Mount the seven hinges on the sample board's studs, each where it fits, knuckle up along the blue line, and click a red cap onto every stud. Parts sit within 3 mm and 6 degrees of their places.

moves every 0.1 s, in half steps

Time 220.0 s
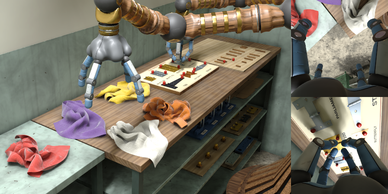C525 R549665726499600501478500402021t500479679i520500678m500520678r480500679e633596783 L474620520500600500549500587195t500610679i610500679m500390679r390500679e528590599

R602500554500528497500e587514551
R600500556500526497500e590514546
R600500556500526497500e595514542
R602500554498528499500e597512536
R600500553498528499500
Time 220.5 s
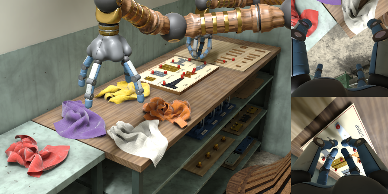C525 R575665740498600500454500411021t500479679i521500678m500520678r480500679e661600797 L474620520500600500549500587195t500610679i610500679m500390679r390500679e528590599

R602500554500528497500
R602500554500528497500
R600500556500528497500
R600500556500528497500e612502510
R600500556500528497500e615498505
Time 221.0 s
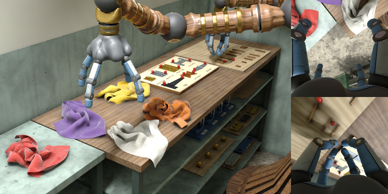C525 R602665755499600500433500426021t500479679i521500678m500520678r480500679e693603802 L474620520500600500549500587195t500610679i610500679m500390679r390500679e528590599

R599500555500528497500e616500498
R600502553498528499500e615500488
R597506551500528500500e614504479
R589514548501528498500
R562528533500518497500
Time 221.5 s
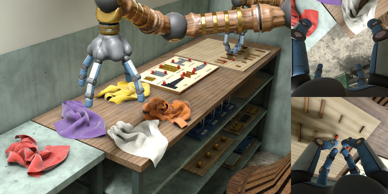C525 R628667769499600500416499446021t500479679i521500678m500520678r480500679e726604797 L474620520500600500549500587195t500610679i610500679m500390679r390500679e528590599

R533534516
R512524507
hold
hold
hold
hold
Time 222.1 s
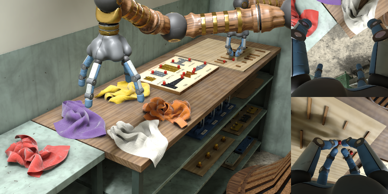C525 R630671770500600500415500447021t500479679i521500678m500520678r480500679e731606795 L474620520500600500549500587195t500610679i610500679m500390679r390500679e528590599

hold
R501500498
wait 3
R500506500t500505500i496500500m500496500r504500500
R500512500
R501514498t500505500i496500500m500496500r505500500
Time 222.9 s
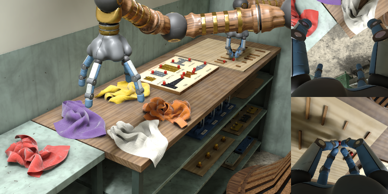C525 R630673770500600500415500447014t500484679i518500679m500517679r483500679e731607795 L474620520500600500549500587195t500610679i610500679m500390679r390500679e528590599

R501512498t500504500i495500500m500495500r505500500
R501510498t500501500i499500500m500499500r501500500
R501510496t500505498i493500497m500493497r507500497
R499506487t500501500i498500500m500498500r501500500
R495500479t500503498i496500498m500496498r504500498
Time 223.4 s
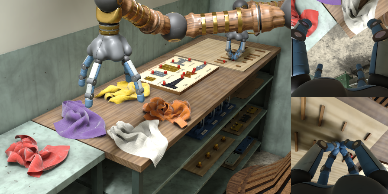C525 R629676768500600500415500447006t500487679i514500678m500513678r487500678e731608795 L474620520500600500549500587195t500610679i610500679m500390679r390500679e528590599

R493498475t500504498i495500497m500494497r506500497
R494500474i494500497
R494500474
R495498476
R498498486t500500499i499500499m500499499r502500499
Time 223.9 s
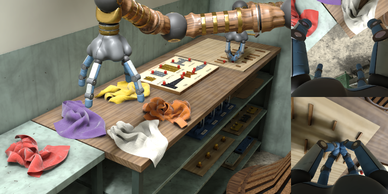C525 R627676762500600500415500447003t500489678i512500677m500512677r488500678e726610795 L474620520500600500549500587195t500610679i610500679m500390679r390500679e528590599

Rt500495500i504500500m500505500r496500500
Rt500491501i508500501m500509501r492500501
Rr492500501
Ri506500502m500506502
Ri503500501
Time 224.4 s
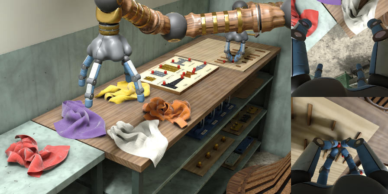C525 R627676762500600500415500447021t500480679i520500679m500520679r480500679e726610795 L474620520500600500549500587195t500610679i610500679m500390679r390500679e528590599

hold
hold
R503504502
R502510504
R502512504
R502510501
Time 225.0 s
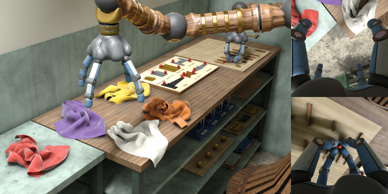C525 R627678763500600500415500447022t500479679i521500679m500521679r480500679e726611795 L474620520500600500549500587195t500610679i610500679m500390679r390500679e528590599

R503506500
hold
Rt500503500i497500500m500497500r502500500
Rt500505500i495500500m500495500r505500500
Rt500505500i495500500m500495500
Rt500505500i495500500m500495500r505500500
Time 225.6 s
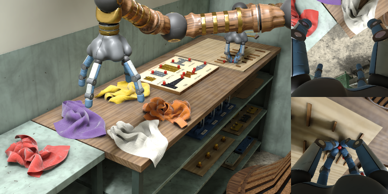C525 R627678763500600500415500447014t500484679i517500679m500517679r483500679e727612795 L474620520500600500549500587195t500610679i610500679m500390679r390500679e528590599

Rt500505500i495500500m500495500r505500500
Rt500500499i494500500m500499500r503500500
Rt500505497i492500496m500492496r508500496
Rt500515491i480500486m500479486r521500486
Rt500523485i469500476m500467476r532500476
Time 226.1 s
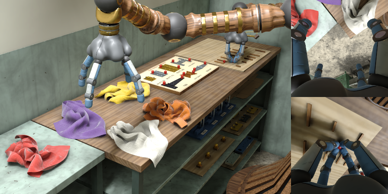C525 R627678763500600500415500447009t500486678i514500679m500515679r486500679e727612795 L474620520500600500549500587195t500610679i610500679m500390679r390500679e528590599

Rt500524484i466500474m500465474r534500474
Ri467500475m500466475
Rt500522485
hold
hold
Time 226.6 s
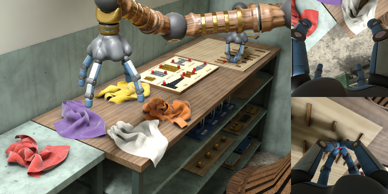C525 R627678763500600500415500447007t500487678i513500678m500514678r486500678e727612795 L474620520500600500549500587195t500610679i610500679m500390679r390500679e528590599

R501476498
R496452495
R476438485
R454440469e421476527
R430462454e392486525
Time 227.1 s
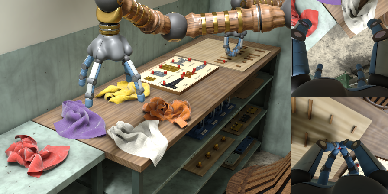C525 R622666759500600500415500447007t500488678i513499678m501514678r487501678e718607798 L474620520500600500549500587195t500610679i610500679m500390679r390500679e528590599

R417486444i467502475m497466475e377496516
R414498442e371470517
R414498442e376468511
R414498442e379488496
R414498442
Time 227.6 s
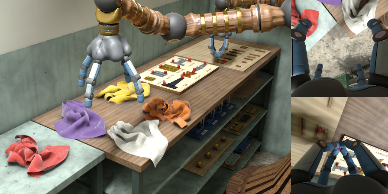C525 R598665744501600500415501447007t500488678i513499678m501514678r487501678e684602801 L474620520500600500549500587195t500610679i610500679m500390679r390500679e528590599

R414500445500500503500
R414500445i467504476m497466475r533497476
R415498443e395500468
R415498443e398498463
R415500443e402498458
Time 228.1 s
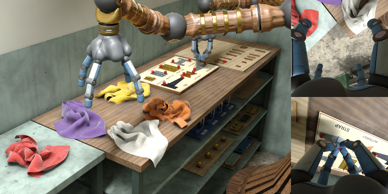C525 R574665728501600500415501447007t500488678i513500678m500514678r487500678e654602793 L474620520500600500549500587195t500610679i610500679m500390679r390500679e528590599

R414500445e405496453
R414498445e409496448
R414498445e413492446
R414498445
R414498445
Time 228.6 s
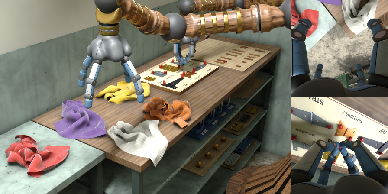C525 R549665712501600500415501447007t500488678i513500678m500514678r486500678e629600779 L474620520500600500549500587195t500610679i610500679m500390679r390500679e528591599

R414500445
R414498445e424490427
R416498446e428486425
R414500448e433486422
R418510450e437492417
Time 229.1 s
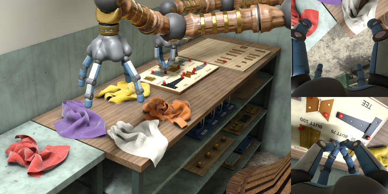C525 R525665696501600500415501447007t500488678i513500678m500514678r486500678e608597759 L474620520500600500549500587195t500610679i610500679m500390679r390500679e528590599

R427520454e446500418
R451532472e468506445
R478536489m497466475r533497475
R494522501
R500506503
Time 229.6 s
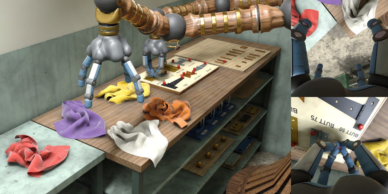C525 R513673689501600500415501447007t500488678i513500678m500514678r486500678e601598746 L474620520500600500549500587195t500610679i610500679m500390679r390500679e528591599

hold
hold
R503504502
R503508502t500516490i475502483m499473482r526499482
R502506501t500506497i491501495m500490495r510500495
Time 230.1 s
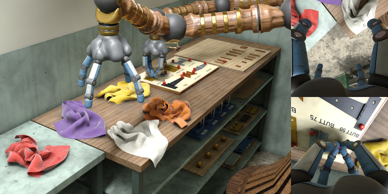C525 R513674689500600500415500447007t500487678i512501678m499514678r486499678e601599746 L474620520500600500549500587195t500610679i610500679m500390679r390500679e528591599

Rt500499500i501500500m501500500r500501500
Rt500499500i502500500m500501500r499500500
Rt500499499i502500500m500502500r499500499
Rt500499499i502500499m500502499r499500499
Rt500496499i505500499m500505499r496500499
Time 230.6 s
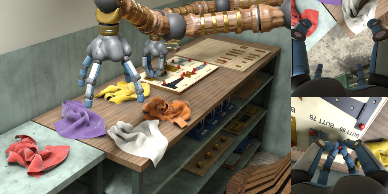C525 R513674689500600500415500447012t500484678i516500678m499516679r483499679e601599746 L474620520500600500549500587195t500610679i610500679m500390679r390500679e528590599

Rt500495500i505500500m501505500r496501500
Ri504500501
Rt500498501
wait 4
R503498502
hold
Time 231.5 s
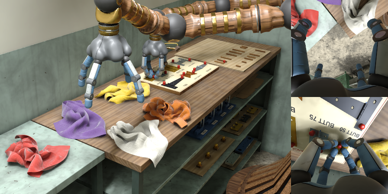C525 R513674689500600500415500447022t500479679i520500679m500521678r479500679e601599746 L474620520500600500549500587195t500610679i610500679m500390679r390500679e528590599

R504496501
hold
hold
R503480502
R509460504
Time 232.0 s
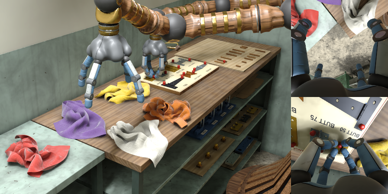C525 R513672689500600500415500447022t500479679i520500679m500521678r479500679e601598747 L474620520500600500549500587195t500610679i610500679m500390679r390500679e528591599

R532454521500498500500
R558462540500494500500e532492555
R576476555500494500500e549498573
R585492560498494499500e557508574
R588500562500492497500e563516570
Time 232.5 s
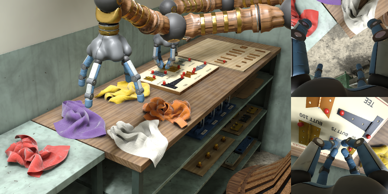C525 R528665700499600500418499443022t500480679i520500679m500521678r479500679e612597763 L474620520500600500549500587195t500610679i610500679m500390679r390500679e528590599

R587500561500492497500e567512568
R588500559500492497500e569510565
R588500559500492497500e571510559
R590500560500492497500e576508558
R588500562500492497500e579504555
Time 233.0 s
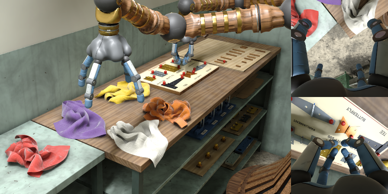C525 R552665716499600500422499437022t500480679i520500679m500521678r479500679e633600782 L474620520500600500549500587195t500610679i610500679m500390679r390500679e528590599

R588500562500494497500e582508550
R587500561500494497500e585504547
R588500559500492497500e589500545
R588500562501492498500
R588500562501492498500
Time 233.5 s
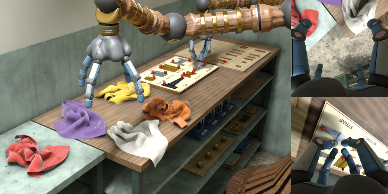C525 R575665733499600500427499432022t500480679i520500679m500521678r479500679e659601796 L474620520500600500549500587195t500610679i610500679m500390679r390500679e528590599

R587500561500492497500
R587500561500492497500e602496527
R587500561498492499500e603490521
R588500559501494498500e604488517
R588500559501494498500e605490509
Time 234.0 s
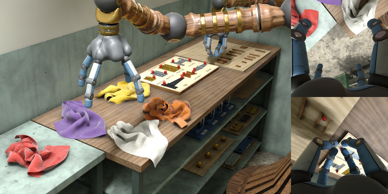C525 R598665749499600500432500427022t500480679i520500679m500521678r479500679e689599802 L474620520500600500549500587195t500610679i610500679m500390679r390500679e528590599

R584506558501492498500e604494504
R576516553498492499500e596496498
R553528536
R527532520501498498500
R510522507
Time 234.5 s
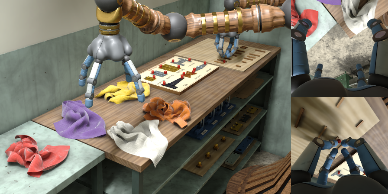C525 R615670761499600500436499423022t500480679i520500679m500521678r479500679e711600802 L474620520500600500549500587195t500610679i610500679m500390679r390500679e528591599

hold
hold
hold
R501504498500494500500t500502500i498500500m500498500r503500500
R501510498500490500500t500505500i496500500m500496500r505500500
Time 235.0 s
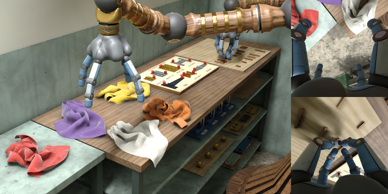C525 R615672761500600500438500422021t500480679i520500679m500521679r480500679e711600802 L474620520500600500549500587195t500610679i610500679m500390679r390500679e528591599

R500512500500488500500i496500500
R502510501500488500500t500505500i495500500m500495500r505500500
R503510500500492500500i496500500m500495500r504500500
R504510498t500502499i497500499m500498499r503500499
R508508493t500506497i490500495m500491495r510500495
